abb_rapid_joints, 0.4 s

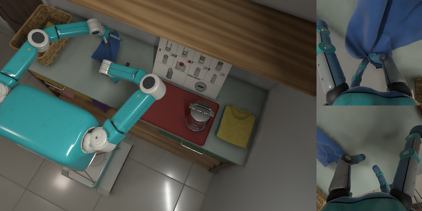R joints 102 48 -95 117 80 -67 -93, 439 -109 92, 28 3 -96, -95 -10 -28, 29, tips 0 -21 123, 95 0 109, 0 21 123, -95 0 109. L joints 96 21 -99 48 -90 57 -129, 685 91 68, 44 0 -90, -90 0 -44, 0, tips 0 6 122, 96 0 108, 0 -8 122, -96 0 109. Torso joints 378. Base. Camera -44 -583 1330, 31 14 -94, 40 -92 0
T_ROB_R: MoveAbsJ [101.7,47.6,-94.6,117.2,80.1,-67.4,-92.8], vmax, fine, tool0;
T_ROB_R: g_MoveTo 28.5;
T_ROB_R: Set_thumb [0.0,-21.1,123.1];
T_ROB_R: Set_index [95.4,0.0,109.3];
T_ROB_R: Set_middle [0.0,20.9,122.9];
T_ROB_R: Set_ring [-95.4,0.0,109.3];
T_ROB_L: MoveAbsJ [96.5,20.8,-98.6,47.6,-90.0,56.6,-129.2], vmax, fine, tool0;
T_ROB_L: g_MoveTo 0.4;
T_ROB_L: Set_thumb [0.0,6.3,122.4];
T_ROB_L: Set_index [96.1,0.0,108.4];
T_ROB_L: Set_middle [0.0,-7.5,122.4];
T_ROB_L: Set_ring [-96.1,0.0,108.6];
Set_torso [378.2];
Set_base [0.0,0.0,0.0];

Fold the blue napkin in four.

T_ROB_R: MoveAbsJ [101.8,41.1,-94.1,112.2,76.2,-67.1,-91.1], vmax, fine, tool0;
T_ROB_R: g_MoveTo 28.9;
T_ROB_R: Set_index [96.8,0.0,107.7];
T_ROB_R: Set_middle [0.0,21.7,122.9];
T_ROB_R: Set_ring [-96.8,0.0,107.7];
T_ROB_L: g_MoveTo 0.0;
T_ROB_L: Set_thumb [0.0,1.9,120.0];
T_ROB_L: Set_index [95.9,0.0,108.8];
T_ROB_L: Set_middle [0.0,-2.0,119.7];
T_ROB_L: Set_ring [-96.6,0.0,108.6];
